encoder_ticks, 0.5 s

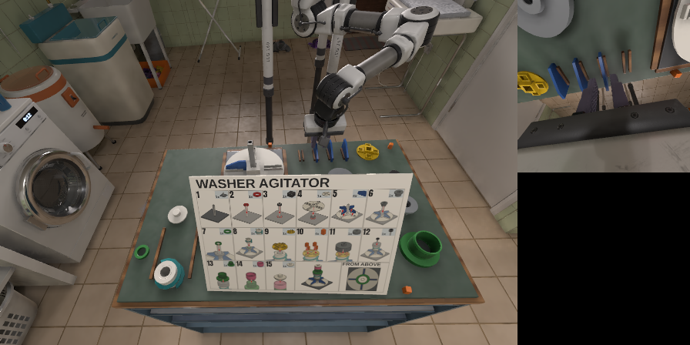R joints -53 96 94 108 76 91 -55, 672 -6 82, -21 0 -98, 0 -100 0, 23. Torso joints 679. Base. Camera 1216 -167 627, -62 -5 -78, 0 100 -7
1443,3142,3121,3282,2912,3084,1426,23,679,0,0,2048

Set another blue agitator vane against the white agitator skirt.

1439,3114,3164,3298,2953,3050,1418,23,679,0,0,2048
